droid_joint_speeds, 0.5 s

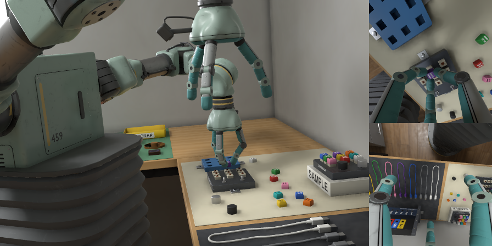R joints 116 14 -87 89 -108 124 124, 452 -18 286, 0 0 -100, 0 100 0, 142, tips 0 -82 147, 71 41 147, -71 41 147. L joints 115 76 -121 131 -120 97 50, 340 364 52, 0 0 -100, 90 43 0, 16, tips 0 16 146, 14 -8 146, -14 -8 146. Torso joints 279. Base. Camera 662 -716 374, -37 91 -18, 93 36 -9

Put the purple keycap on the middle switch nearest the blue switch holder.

[0.00, 0.00, 0.00, 0.00, 0.00, 0.00, 0.00, 0.00, 0.000, 0.000, 0.000, 0.000, 0.000, 0.000, 0.000, 0.000, 0.000, -0.05, 0.00, -0.01, 0.00, -0.02, -0.04, 0.05, 0.99, 0.000, 0.000, 0.000, 0.000, 0.000, 0.000, 0.000, 0.000, 0.000, 0.000, 0.000, 0.000, 0.000]
